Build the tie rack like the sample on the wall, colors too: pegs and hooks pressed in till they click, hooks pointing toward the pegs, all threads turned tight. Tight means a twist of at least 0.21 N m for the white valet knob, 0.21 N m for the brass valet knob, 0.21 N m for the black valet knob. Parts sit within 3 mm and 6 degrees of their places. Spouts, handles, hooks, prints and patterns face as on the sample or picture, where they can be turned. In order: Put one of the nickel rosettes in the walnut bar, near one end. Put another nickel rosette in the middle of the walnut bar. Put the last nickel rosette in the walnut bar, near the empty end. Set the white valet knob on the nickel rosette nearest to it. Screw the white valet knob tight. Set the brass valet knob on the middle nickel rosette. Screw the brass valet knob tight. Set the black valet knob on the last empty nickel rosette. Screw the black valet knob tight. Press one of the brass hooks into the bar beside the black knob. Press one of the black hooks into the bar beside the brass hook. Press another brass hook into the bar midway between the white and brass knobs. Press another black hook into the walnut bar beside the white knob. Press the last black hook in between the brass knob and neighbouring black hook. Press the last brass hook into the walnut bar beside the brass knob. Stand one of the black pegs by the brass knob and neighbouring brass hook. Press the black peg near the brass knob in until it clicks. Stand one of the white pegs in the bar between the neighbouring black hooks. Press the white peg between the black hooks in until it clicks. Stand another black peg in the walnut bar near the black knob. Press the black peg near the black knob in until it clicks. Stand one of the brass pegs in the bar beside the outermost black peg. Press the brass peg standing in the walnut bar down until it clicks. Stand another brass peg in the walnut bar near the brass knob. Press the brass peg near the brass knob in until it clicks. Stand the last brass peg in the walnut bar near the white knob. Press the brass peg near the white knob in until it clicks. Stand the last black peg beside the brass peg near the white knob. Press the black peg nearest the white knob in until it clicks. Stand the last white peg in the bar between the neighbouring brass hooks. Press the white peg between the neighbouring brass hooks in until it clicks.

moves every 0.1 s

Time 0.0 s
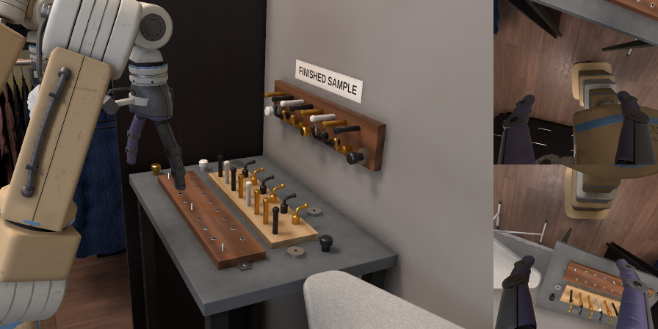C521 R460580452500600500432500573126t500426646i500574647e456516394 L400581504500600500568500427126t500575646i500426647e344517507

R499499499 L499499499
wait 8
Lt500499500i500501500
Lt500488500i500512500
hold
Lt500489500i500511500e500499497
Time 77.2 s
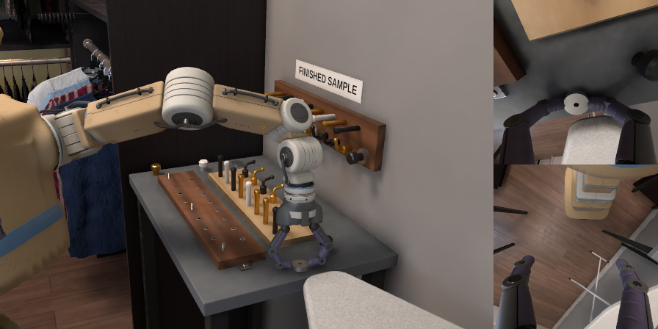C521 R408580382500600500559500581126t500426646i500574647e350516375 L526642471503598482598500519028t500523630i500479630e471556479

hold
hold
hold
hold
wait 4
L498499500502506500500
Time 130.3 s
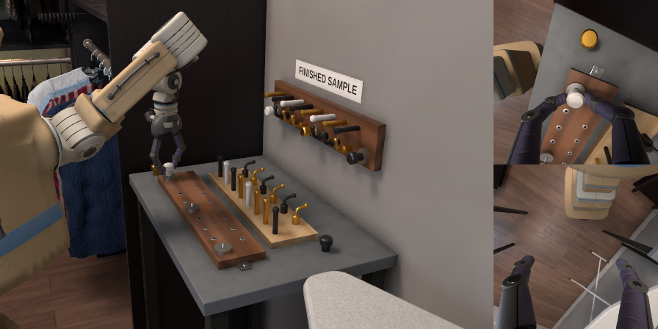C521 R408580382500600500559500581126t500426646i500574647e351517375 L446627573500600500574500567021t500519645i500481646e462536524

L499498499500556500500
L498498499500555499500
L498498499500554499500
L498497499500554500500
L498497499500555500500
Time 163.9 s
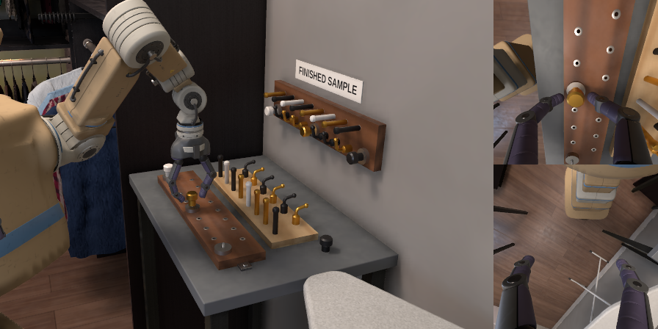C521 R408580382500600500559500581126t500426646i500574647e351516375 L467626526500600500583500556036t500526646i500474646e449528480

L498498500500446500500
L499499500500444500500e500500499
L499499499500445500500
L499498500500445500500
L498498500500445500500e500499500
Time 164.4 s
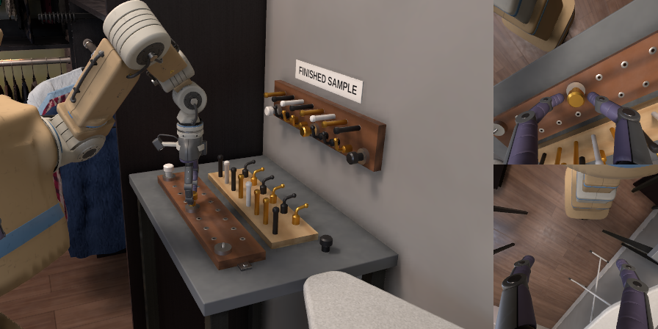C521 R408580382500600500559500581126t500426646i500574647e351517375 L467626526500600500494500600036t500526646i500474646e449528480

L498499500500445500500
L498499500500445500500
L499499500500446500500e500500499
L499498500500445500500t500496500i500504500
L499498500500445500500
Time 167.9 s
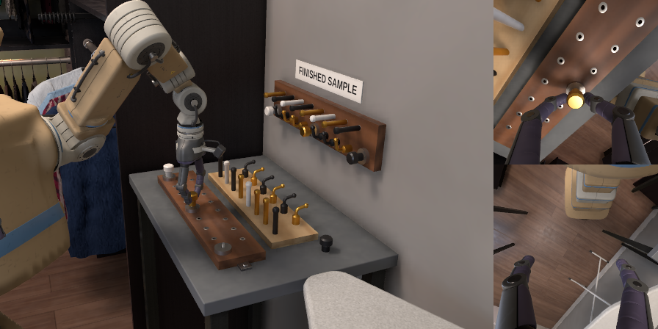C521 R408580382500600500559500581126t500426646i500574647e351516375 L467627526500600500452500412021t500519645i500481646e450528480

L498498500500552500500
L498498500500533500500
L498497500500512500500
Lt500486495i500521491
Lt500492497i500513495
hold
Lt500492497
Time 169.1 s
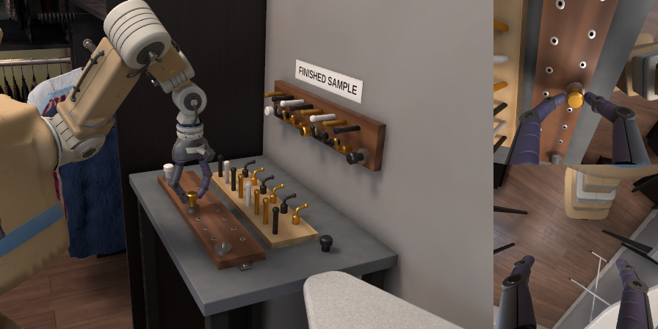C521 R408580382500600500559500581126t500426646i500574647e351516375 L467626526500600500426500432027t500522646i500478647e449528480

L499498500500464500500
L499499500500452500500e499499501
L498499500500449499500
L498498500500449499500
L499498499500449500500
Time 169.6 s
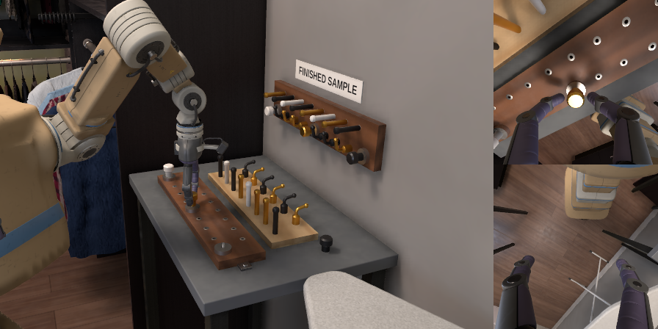C521 R408580382500600500559500581126t500426646i500574647e351516375 L467626526500600500501500400035t500526646i500474647e449528480

L499498499500449500500e500500499
L499499500500448500500
L498499500500448500500
L498498500500448500500e499500499
L499498500500448500500
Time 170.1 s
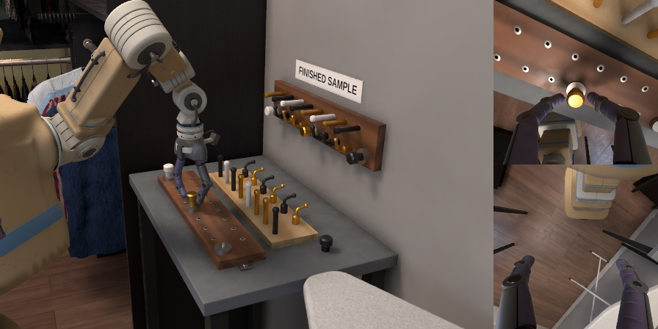C521 R408580382500600500559500581126t500426646i500574647e351516375 L467626526500600500583500444036t500526646i500474647e449528480

L499498500500448500500
L498499500500449500500e499500499
L498499500500449500500
L499498500500449500500
L499498500501448500500e500500498
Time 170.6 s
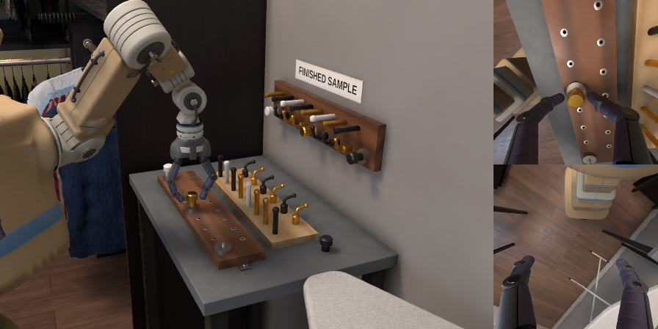C521 R408580382500600500559500581126t500426646i500574647e351517375 L467626526500600500593500536036t500526646i500474647e449528480

L499498500501448500500
L498499499500448500500
L498499500500448500500
L499498500500449500500e499500501
L499498500500449500500
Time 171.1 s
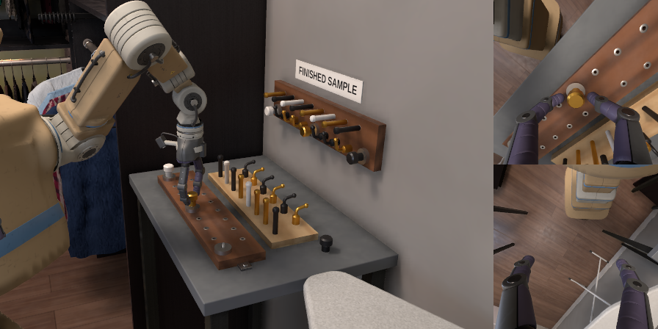C521 R408580382500600500559500581126t500426646i500574647e351516375 L467626526500600500521500598036t500526646i500474647e449528480

L498498500500449500500
L499499500500449500500
L499499499500449499500e500499500
L499498500500449499500
L498498500500449500500
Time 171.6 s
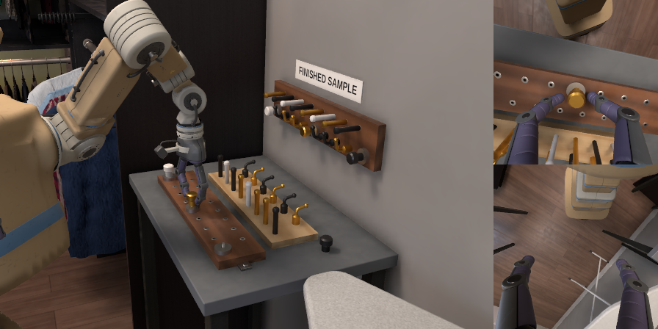C521 R408580382500600500559500581126t500426646i500574647e351516375 L467626526500600500431500573036t500526646i500474647e450528480

L498499500500449500500t500495500i500505500e500501500
L499499500500448500500
L499498500500461500500t500495500i500505500
Lt500495500i500505500
L498498499500501499500t500499500i500505500
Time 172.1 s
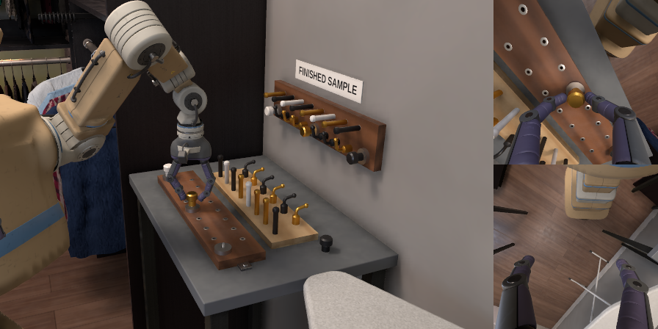C521 R408580382500600500559500581126t500426646i500574647e351516375 L467626526500600500400500508026t500521646i500479647e450528480

L498498499500512500500t500499499i500502499
L499499500500524500500t500491497i500513495
L499499500500540500500t500482493i500525489e499499502
L498498500500551500500t500481492i500526488
L498498500500554500500t500480492i500527488
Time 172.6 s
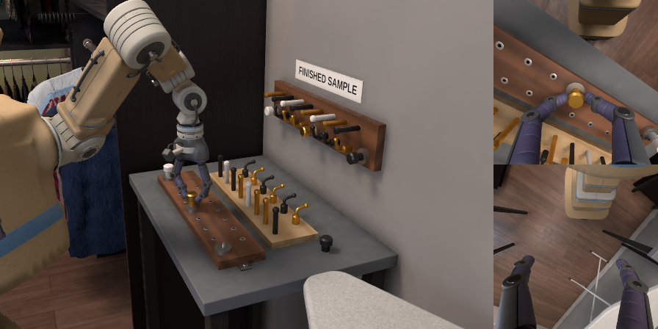C521 R408580382500600500559500581126t500426646i500574647e351516375 L467627526500600500421500561021t500519646i500482646e449528480

L499498500500555500500t500479491i500529486
L499498500500556500500e499499501
L499498499500555500500
L499498499500555500500
L499498499500555500500
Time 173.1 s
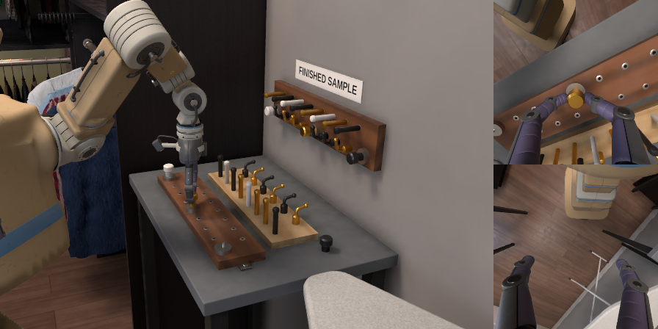C521 R408580382500600500559500581126t500426646i500574647e351516375 L467627526500600500512500599021t500519646i500482646e450528480

L499498499500555500500e499499501
L499498499500555500500
L499498499499554500500
L499497499499555500500
L499498499500556499500e498499500
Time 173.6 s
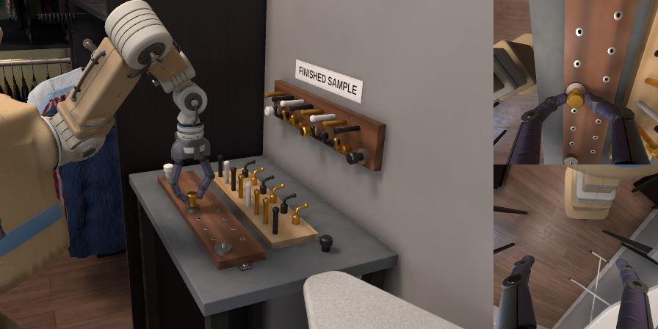C521 R408580382500600500559500581126t500426646i500574647e351516375 L467627526500600500592500540021t500519645i500482646e450528480

L499498499500554499500
L498497499500554500500
L499498499500556500500
L499498499500555500500e499499500
L498497499500555500500
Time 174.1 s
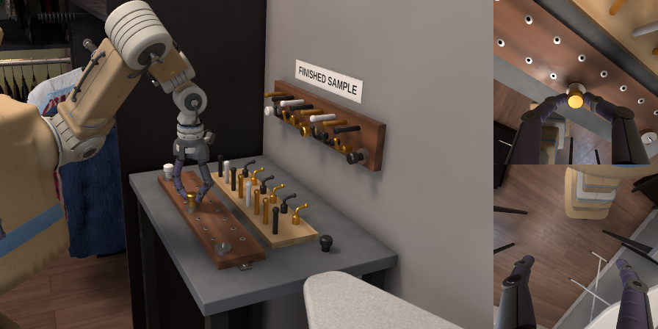C521 R408580382500600500559500581126t500426646i500574647e351516375 L467627526500600500582500442021t500519645i500481646e450528480

L498497499500555500500
L498498499499556500500
L498497499499555500500e499499502
L498497499500554500500
L498497499500555500500
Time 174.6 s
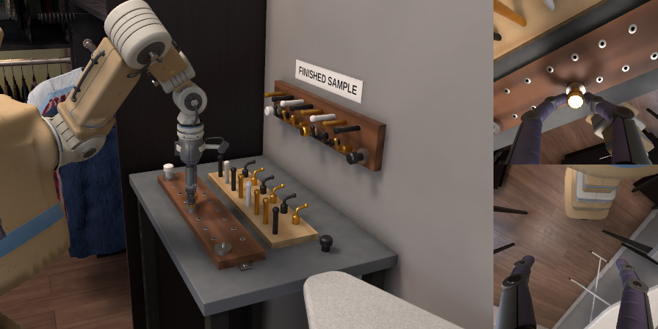C521 R408580382500600500559500581126t500426646i500574647e351516375 L467627526500600500492500400021t500519645i500481646e449528480

L498497500500554500500e499499501
L498497500500555500500
L498497500500542500500
L499497500499520500500
L499497500499506500500
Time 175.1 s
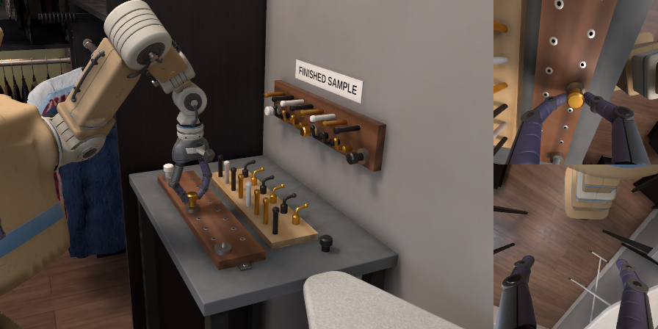C521 R408580382500600500559500581126t500426646i500574647e351516375 L467627526500600500423500436021t500519645i500481646e450528480

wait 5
L499496500
hold
hold
L499497500500499500500t500484494i500523490
L499497500500497500500t500495498i500508497
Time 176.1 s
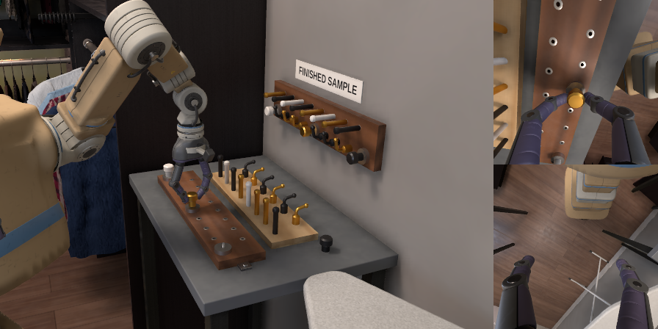C521 R408580382500600500559500581126t500426646i500574647e351516375 L467627526500600500424500435021t500519646i500481646e450528480

L499496500500494500500t500501500i500499500
L498497500500488500500t500503500i500497500
L498497500500471499500t500504500i500495500e498499499
L498498500501454500500t500505500i500494500
L499499500500446500500e500500499
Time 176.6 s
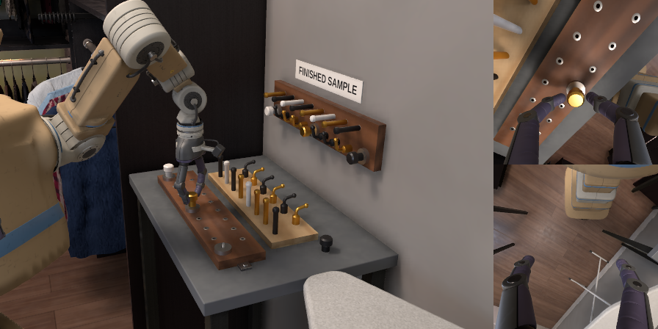C521 R408580382500600500559500581126t500426646i500574647e351516375 L467626526500600500466500406033t500525646i500476646e449528480

L499499500500444500500
L498498500500444500500i500499500
L498498500500445500500e499499499
L499499499500445500500
L499499499500444500500
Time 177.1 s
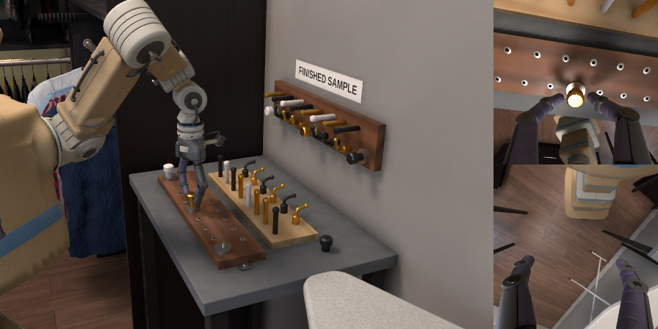C521 R408580382500600500559500581126t500426646i500574647e351516375 L467626526500600500564500423036t500527646i500474647e449528480

L498498500500445500500e499500499
L498498500500444500500
L499498500501444500500
L499499500501445500500e500500499
L499499500500445500500
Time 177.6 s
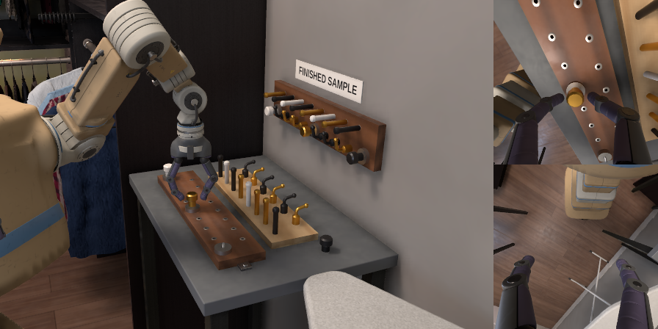C521 R408580382500600500559500581126t500426646i500574647e351516375 L467626526500600500599500517036t500527646i500474647e449528480

L498498500500444500500
L498498500500444500500
L499499499500446500500e499499500
L499499500500446500500
L498498500500445500500
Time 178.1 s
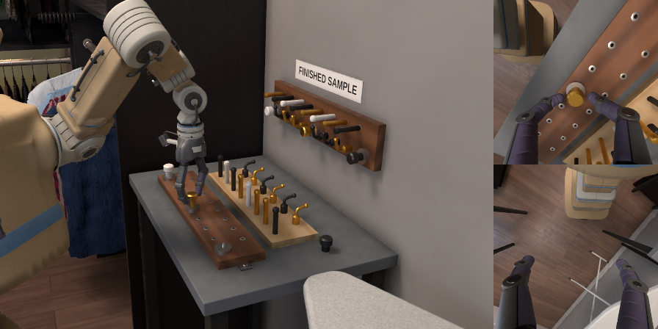C521 R408580382500600500559500581126t500426646i500574647e351516375 L467626526500600500535500594036t500527646i500474647e449528480

L498498500500444500500
L499498500500444500500e499500499
L499499500500445500500
L499499500500445500500
L499498500500445500500e500499500
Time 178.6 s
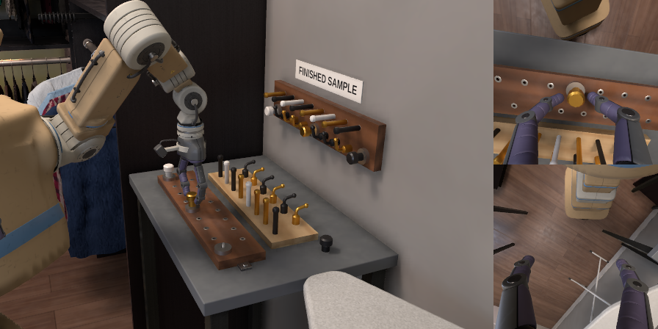C521 R408580382500600500559500581126t500426646i500574647e351517375 L467626526500600500436500576036t500527646i500474647e449528480

L498498500500446500500t500495500i500505500
L498498500500445500500
L499499500500448500500t500495500i500505500e500500499
L499499500500470500500t500495500i500505500
L498498500500492500500t500499500i500505500
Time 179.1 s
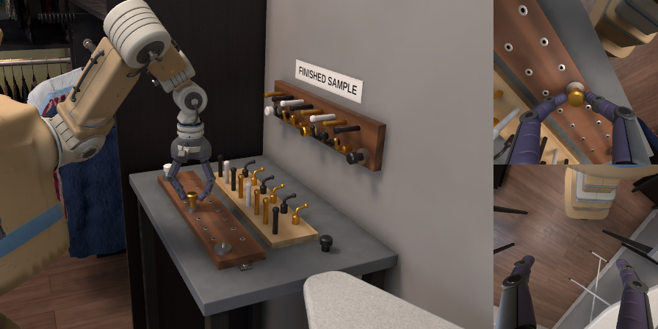C521 R408580382500600500559500581126t500426646i500574647e351517375 L467626526500600500400500509025t500521646i500479647e449528481

L499498500500507499500i500501500
L499499499500517499500t500492497i500512496
L498499499500532500500t500482493i500522490
L498498500500547500500t500476490i500530485e500500499
L499498500500554500500t500478490
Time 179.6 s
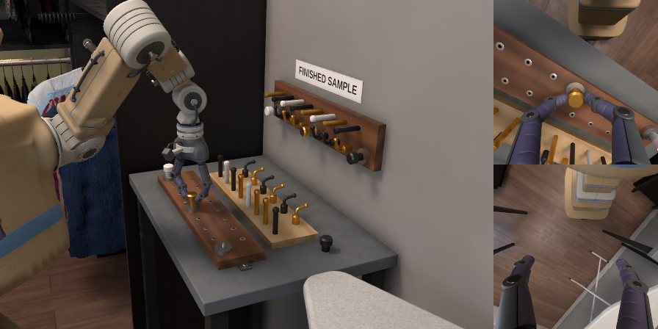C521 R408580382500600500559500581126t500426646i500574647e351517375 L467626526500600500421500561021t500519646i500481646e449528480

L499498500500554500500i500530486
L499498500500555500500e499499499
L499498500500556499500
L499497500500555499500
L499497500500555500500
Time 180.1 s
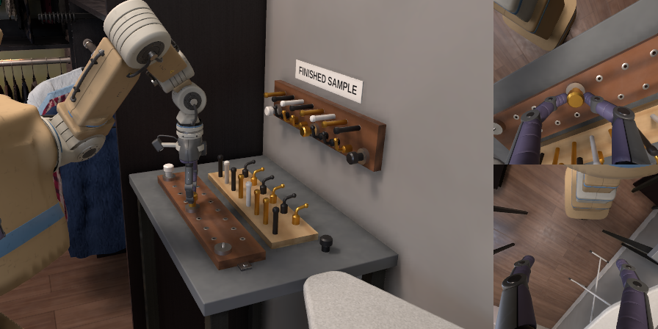C521 R408580382500600500559500581126t500426646i500574647e351517375 L467626526500600500511500599021t500519646i500481646e449528480

L499498499500556500500e499499499
L499498499500556500500
L499497499500555499500
L499497499500554499500e499500499
L499497499500556500500
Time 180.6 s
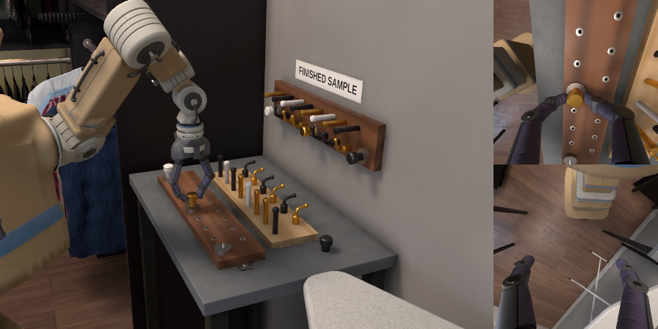C521 R408580382500600500559500581126t500426646i500574647e351516375 L467626526500600500591500541021t500519645i500481646e449528480

L499497499500556500500e499499499
L499497499500556499500
L499497499500555499500
L499497499500555500500e499500499
L499497499500555500500
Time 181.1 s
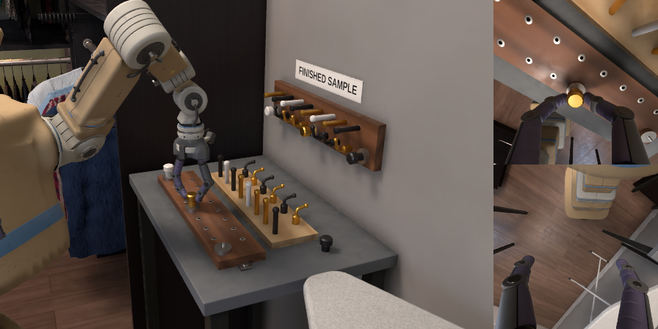C521 R408580382500600500559500581126t500426646i500574647e351516375 L467626526500600500581500442021t500519645i500481646e449528480

L498497500500555499500
L498497500500555499500e499499501
L498497500500554500500
L498497500500556500500
L499497500500555500500e499499501
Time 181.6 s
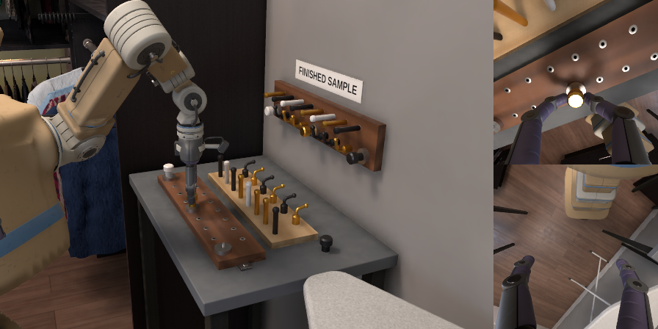C521 R408580382500600500559500581126t500426646i500574647e351516375 L467627526500600500492500400021t500519645i500481646e449528480

L499497500500556500500
L499497500499555500500
L499497500499550500500
L499497500500532500500
L499497500500512500500
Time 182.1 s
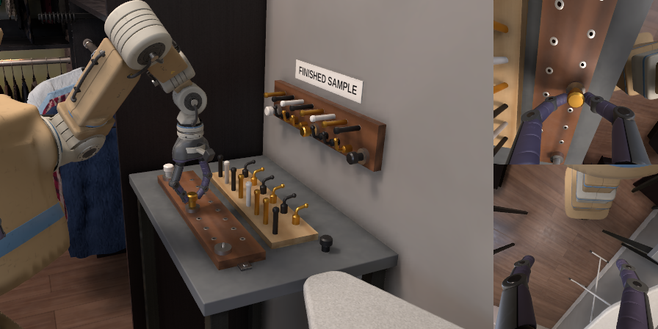C521 R408580382500600500559500581126t500426646i500574647e351516375 L467627526500600500423500436021t500519645i500481646e450528480

hold
hold
L499497500500499500500t500484494i500524490
L499497500500497500500t500494498i500508497
L499497500500494500500t500501500i500499500e497498501
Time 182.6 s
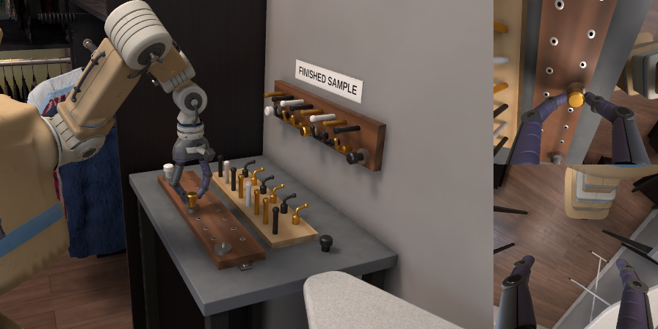C521 R408580382500600500559500581126t500426646i500574647e351516375 L467626526500600500424500434023t500520646i500481646e450528480

L498497500500488500500t500503500i500497500
L498498500500471500500t500504500i500495500
L498498500500454500500t500505500i500494500
L499499500500446500500e500500500
L499499500500445500500t500502500
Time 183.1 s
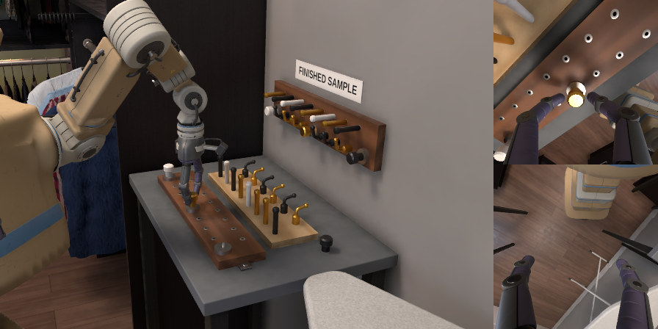C521 R408580382500600500559500581126t500426646i500574647e351517375 L467626526500600500486500401036t500527646i500474647e449528480

L498498500500443500500i500499500
L498498499500445500500e500500498
L499499499501445500500
L499499500501445500500e500500499
L498498500500444500500
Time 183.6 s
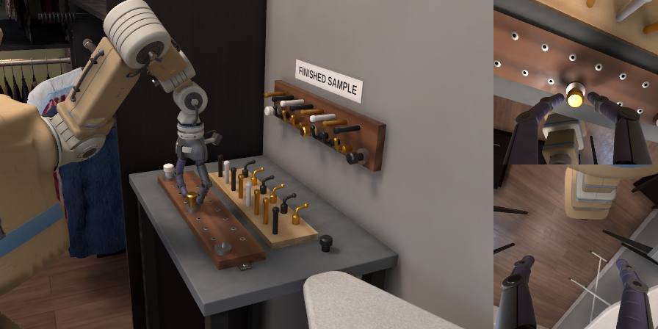C521 R408580382500600500559500581126t500426646i500574647e351516375 L467626526500600500579500438036t500527646i500474647e449528480

L498498500500444499500
L498499500500444500500
L499499500500445500500e499500500
L499498500500445500500
L498498500500444500500
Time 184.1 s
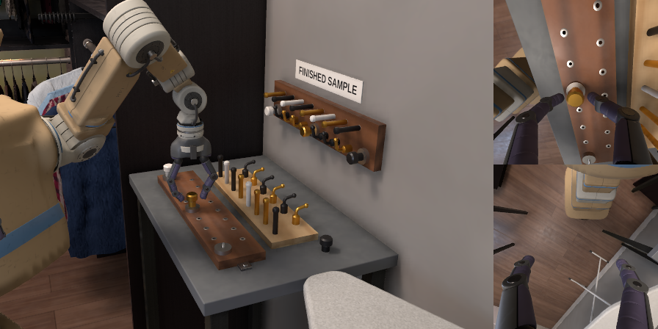C521 R408580382500600500559500581126t500426646i500574647e351517375 L467626526500600500593500537036t500527646i500474647e449528480

L498498500500444500500e500500499
L499498500500444500500
L499498499500444500500
L499499500500445500500e500500499
L499499500500444500500
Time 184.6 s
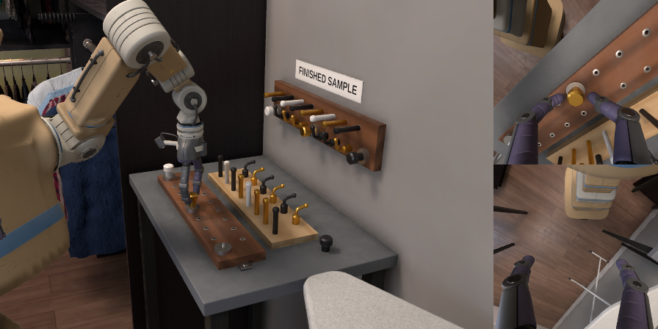C521 R408580382500600500559500581126t500426646i500574647e351517375 L467626526500600500514500599036t500527646i500474647e449528480

L498499500500444500500
L498498500500445500500e500500499
L499498500500444500500
L499498500500444500500
L498499500500445500500t500495500i500505500e500500500
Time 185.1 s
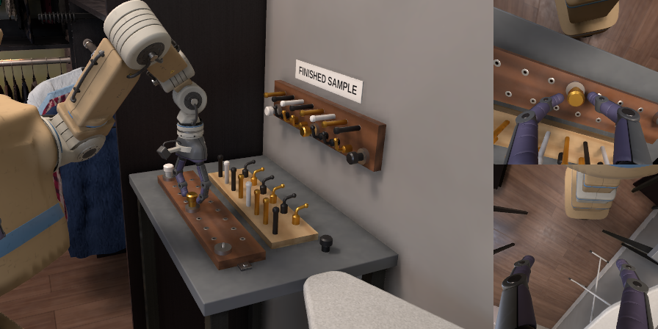C521 R408580382500600500559500581126t500426646i500574647e351516375 L467626526500600500422500562036t500527646i500474647e449528480

L499499500500445500500
L499498500500448500500t500495500i500505500
L498498500500470500500t500495500i500505500
L498498499500492499500t500499500i500505500
L499499499500507499500i500502500
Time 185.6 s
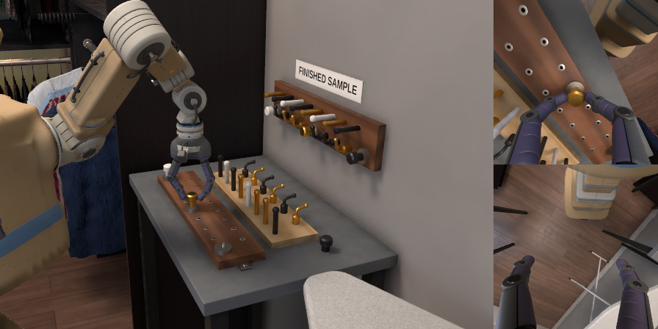C521 R408580382500600500559500581126t500426646i500574647e351516375 L467626526500600500401500511025t500521647i500480647e449528480

L499499500500517500500t500492497i500511496e499498501
L499499500500533500500t500482493i500522490
L498498500500547500500t500476490i500531485
L499498500500553500500t500478490
L499498500500554500500t500478490e499500500
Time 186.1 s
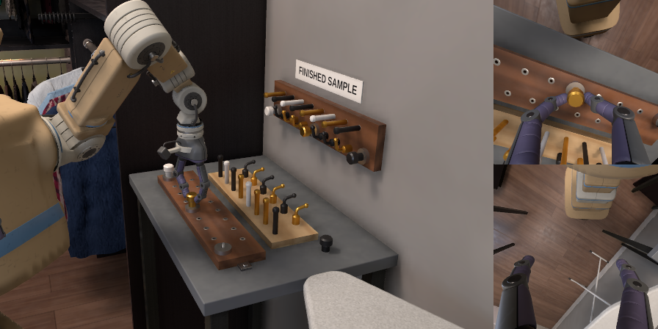C521 R408580382500600500559500581126t500426646i500574647e351516375 L467626526500600500435500576021t500519646i500481646e450528480

L499498500500556500500
L499498500500555500500
L499498499500554500500e499499499
L499497499500555500500
L499497500500556499500
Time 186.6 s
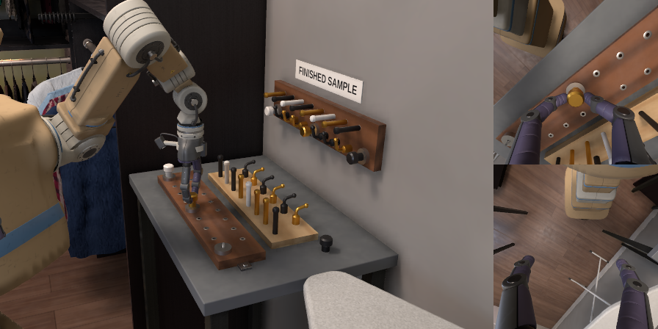C521 R408580382500600500559500581126t500426646i500574647e351516375 L467626526500600500533500594021t500519646i500481646e449528480

L499498500500554499500
L499498499500554500500e499499500
L499497500500555500500
L499497500500556500500
L499498500500554500500
